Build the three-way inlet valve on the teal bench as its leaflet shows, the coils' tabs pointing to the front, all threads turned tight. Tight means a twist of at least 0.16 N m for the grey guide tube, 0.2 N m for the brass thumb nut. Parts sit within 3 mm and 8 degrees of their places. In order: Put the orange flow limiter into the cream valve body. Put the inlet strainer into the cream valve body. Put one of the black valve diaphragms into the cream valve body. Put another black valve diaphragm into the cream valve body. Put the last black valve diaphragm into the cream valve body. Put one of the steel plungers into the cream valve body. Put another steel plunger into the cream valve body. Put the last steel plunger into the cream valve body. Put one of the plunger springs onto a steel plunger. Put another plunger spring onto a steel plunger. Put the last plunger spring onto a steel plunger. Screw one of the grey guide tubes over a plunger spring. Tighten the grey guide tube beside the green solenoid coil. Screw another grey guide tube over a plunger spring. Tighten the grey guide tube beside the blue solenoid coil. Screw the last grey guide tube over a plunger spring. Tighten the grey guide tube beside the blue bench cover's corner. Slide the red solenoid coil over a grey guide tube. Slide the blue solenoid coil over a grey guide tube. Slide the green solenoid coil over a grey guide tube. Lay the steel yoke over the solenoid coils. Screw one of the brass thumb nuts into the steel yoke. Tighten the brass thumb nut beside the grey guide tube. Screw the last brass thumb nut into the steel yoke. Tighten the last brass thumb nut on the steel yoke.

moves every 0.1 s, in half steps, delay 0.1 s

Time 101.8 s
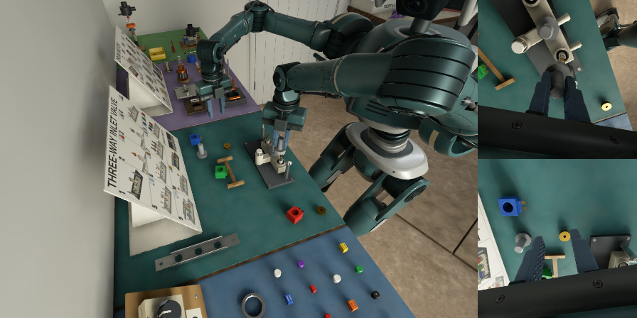C545 R473623428500600499587501550034e509566494 L524625387499600499592501462017e553539324

hold
hold
hold
L500508500
L500518500
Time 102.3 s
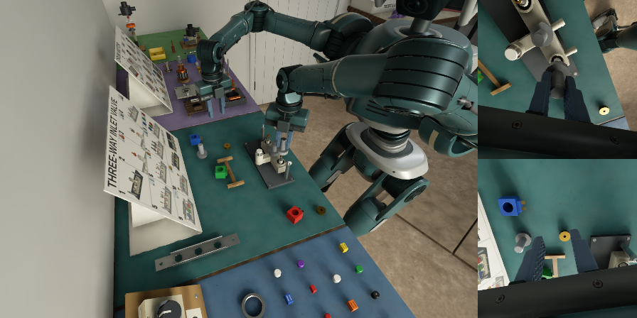C545 R473623428500600499587501550034e509566494 L525627388499600500592501462017e552539325

L500524500
L500526500
L500528500
L500530498
L500528500
